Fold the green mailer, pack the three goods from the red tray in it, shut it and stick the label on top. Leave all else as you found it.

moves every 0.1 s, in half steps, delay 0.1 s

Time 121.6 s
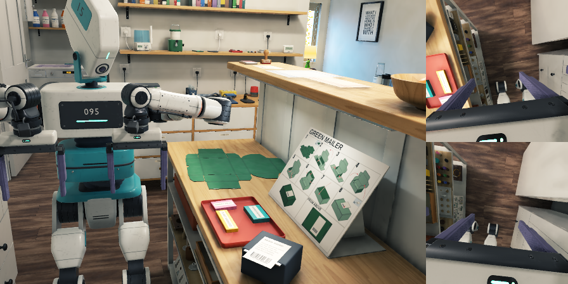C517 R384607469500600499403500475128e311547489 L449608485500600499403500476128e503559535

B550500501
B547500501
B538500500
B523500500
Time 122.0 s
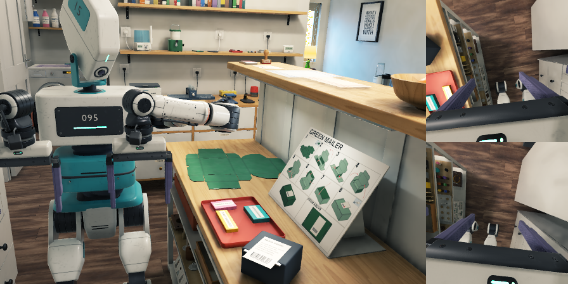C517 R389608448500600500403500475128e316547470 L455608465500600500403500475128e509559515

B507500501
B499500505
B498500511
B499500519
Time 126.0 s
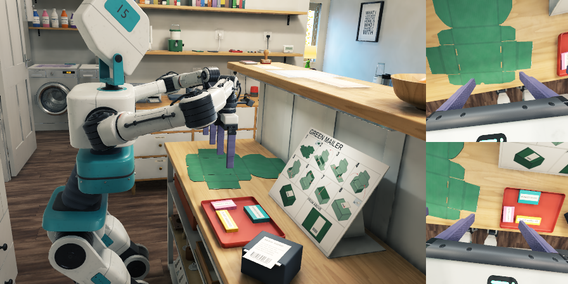C517 R512608554500600500522500402128e490547482 L497608620500600500522500402128e450559676

R494506542500502500460 L498518542500502500460e471494528
R487512584500504500460 L496536586500504500460e449502549
R482516602500504500460 L493542604500504500460e442518554
R483516599500506500460 L493542600500504500500e443526548
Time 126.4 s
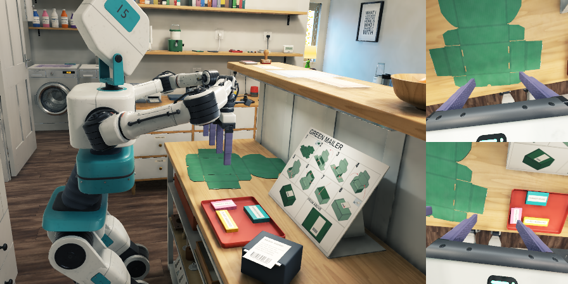C517 R510610566500600500520500402103e492547490 L497613632500600500520500402128e445559681

R483516596500506500460 L493542597500504500500e444526543
R484514598500504500460 L495542600500504500500e451524534
R484516598502504499460 L495542600502504499500e450518530
R484520593502504499466 L494542599502504499500
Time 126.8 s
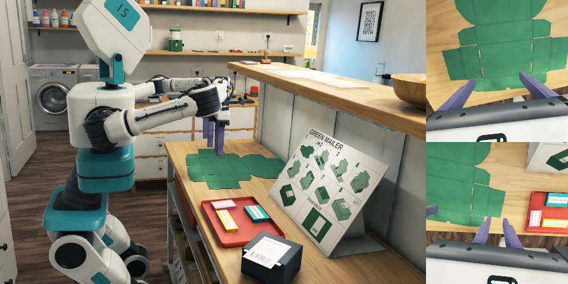C517 R506613587499600499516499401024e494547511 L495623654500600499517499401120e432565691

R486534582502504499500 L493542597503506501460
R489554569502504499500 L493552590503504501460
R494578539 L498572563502502499460
R499592513e505540511 L500586533500500500460
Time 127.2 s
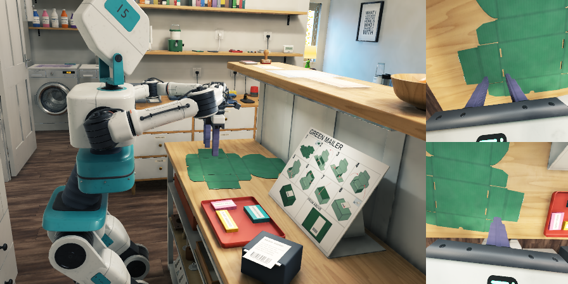C517 R503623604499600499513499401000e492552529 L494634674500600500513500401039e423569695

R501598502 L500568512500500500470
R502594499 L499540503
R500568500 L500520500
R500540500 L500514500
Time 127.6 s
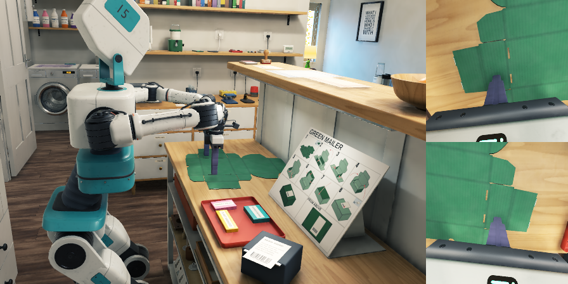C517 R503643605500600500513500401000e493562531 L494646677500600500513500401000e422574696

R501522502 L500516500
R501516502
hold
R499516498 L496516498
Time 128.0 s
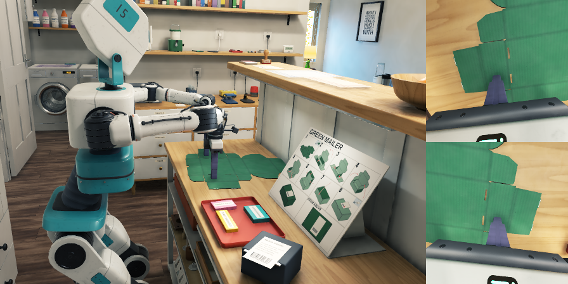C517 R503646605500600500513500401000e493565532 L494646677501600500513500401000e422574696

R490514485500496500500 L478516483500496500500
R478514469498492501500 L457516466499492503500
R469514458497490502500 L440516455498490504500
R469514458498490501500e509492466 L439516456499490503500
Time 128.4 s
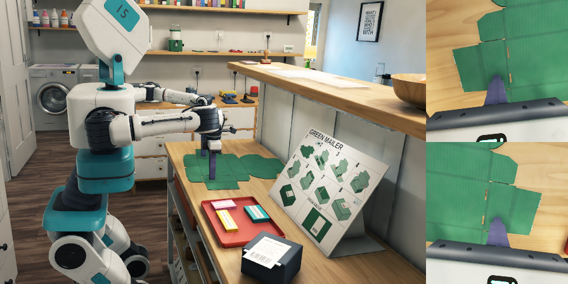C517 R501646601501600501517501401000e494564528 L489646673501600501517500401000e419574697

R467514459498490501500e507488467 L439516456499490503500
R466514458497490502500 L440516455498490504500
R468516457497490502500 L439516453498492504500
R470516460497490502500 L444516457498492504500
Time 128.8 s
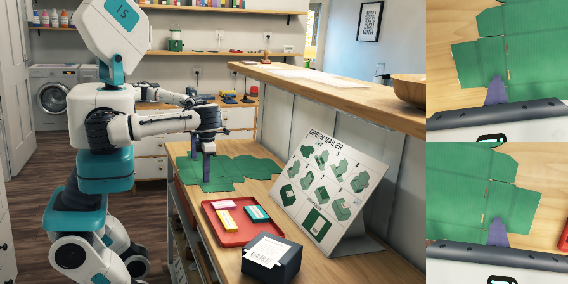C517 R495646594501600502524501403000e496562521 L478646664502600501524500403000e411574699

R479516471 L461516473
hold
hold
R495514492
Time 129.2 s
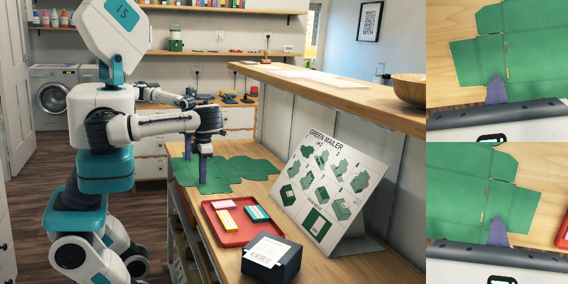C517 R492646591501600502527501404000e496561517 L473646660502600501527500404000e408574700

hold
hold
R481496470497504502500 L481496526499504506500
R464480447497510502500 L468480554499508506500
R452478440 L445478554500506500500
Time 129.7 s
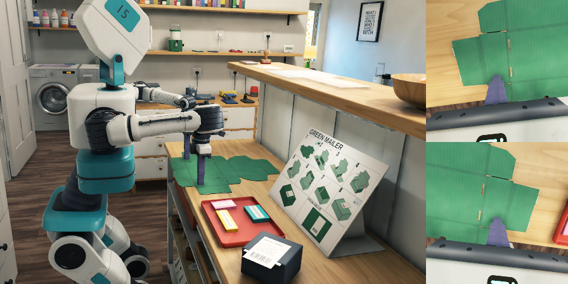C517 R489645586500600500525500403000e497561515 L470645664500600500525500403000e406574700

R446492445 L426494536
R465512468 L449514516
R487522494 L486524500
R499520506 L500520493
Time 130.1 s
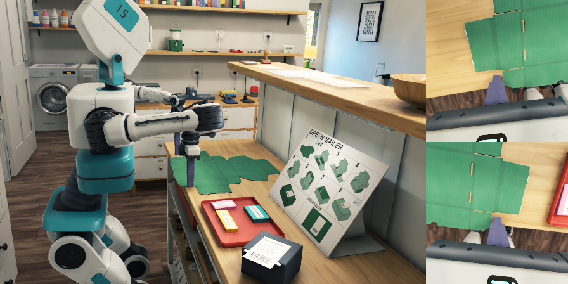C517 R480645577500600501523501403000e497558506 L459645670501600500523500403000e390572701

R500510507 L502510492
R498504511 L502502489
R495500515 L504502483
R498498511 L502498489
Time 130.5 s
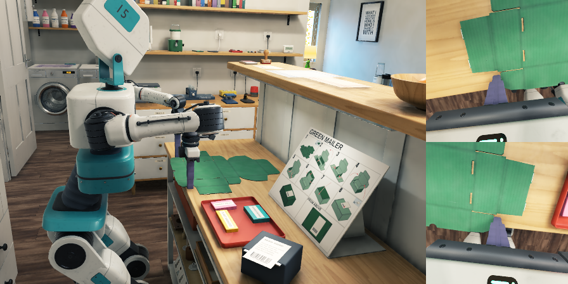C517 R480647579500600500523500403000e497560509 L459647668500600500523500403000e392573701

R496494509e499492506 L504494491
R498486511e498488501 L502486489
R498480511e497486499 L502482489
R497476514e497486499 L502480489
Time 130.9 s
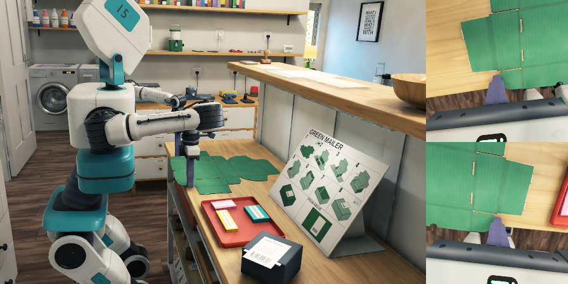C517 R480645579500600498522498403000e497558510 L459645668500600501523502403000e393572701

R498478511e499492498 L504480491
R499492503 L501494497
R500508493 L500510507
R501522490 L499522510
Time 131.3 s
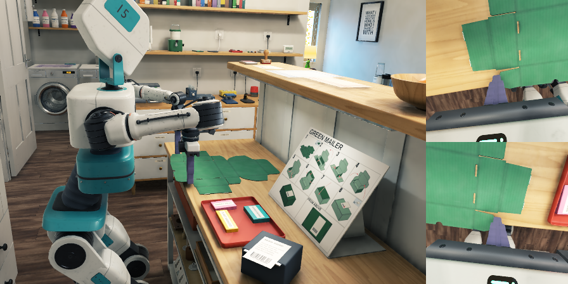C517 R480642580500600499523499403000e496556510 L459642668500600501522501403000e393572701

R502528492 L498526508
R502522496 L499520503
R501508502 L500508500
R498502508 L502502492
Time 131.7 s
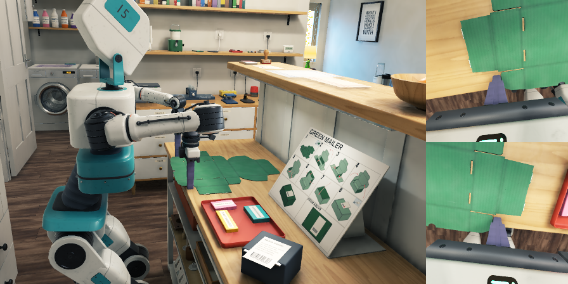C517 R480647579500600500523500403000e497559508 L459647669500600500523500403000e392573701

R497500514 L503502486
R498498511 L502498489
R498494508 L504496491
R498494508 L504496491
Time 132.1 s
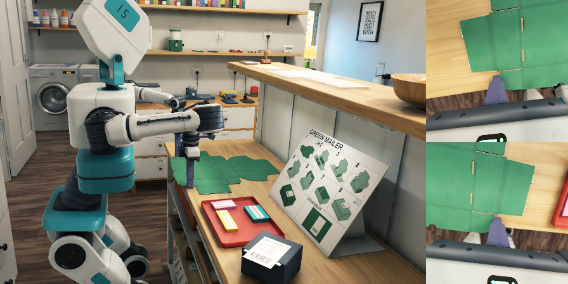C517 R480647579500600499523499403000e497559510 L459646668500600501523501403000e393573701

hold
hold
R496488509 L501490490
R498478511506500501500 L502480489494502499500
